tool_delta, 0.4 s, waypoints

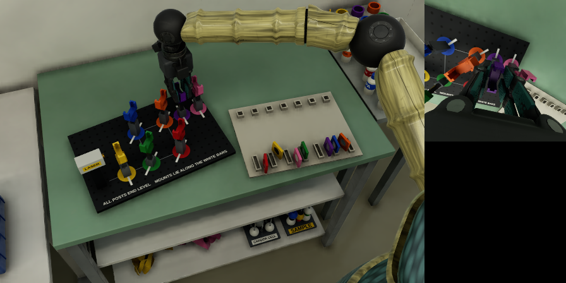R -106 922 841, 2 100 0, 88 -1 47, 27. Camera 1849, -1 81 58, 100 1 0

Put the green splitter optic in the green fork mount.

R498501460500500499500
